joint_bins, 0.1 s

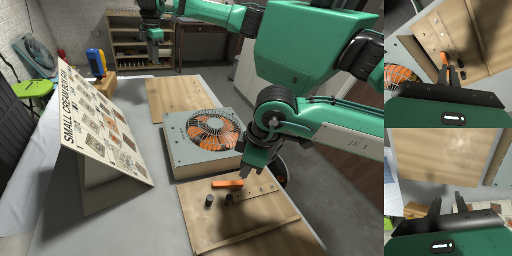R joints 97 60 -86 105 -84 98 -133, 559 -338 1015, 0 0 -100, 3 100 0, 35. L joints 84 46 -85 104 86 -92 -1, 579 222 911, 0 0 -100, 85 52 0, 8. Torso joints 582. Base. Camera 882 344 1302, -48 -57 -66, -81 59 8

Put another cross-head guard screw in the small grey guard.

130 128 129 127 130 130 128 80 133 117 126 116 131 127 128 0 122 128 128 128
